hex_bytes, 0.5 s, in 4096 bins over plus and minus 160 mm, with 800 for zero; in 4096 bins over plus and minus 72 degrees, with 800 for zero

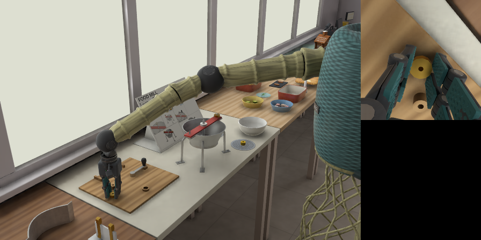R -290 881 1303, 0 100 0, -99 0 14, 26. Base. Camera 916, -1 40 92, 100 2 0

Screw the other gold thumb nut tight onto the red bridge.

7EF7F57228008017F1DFF800800800
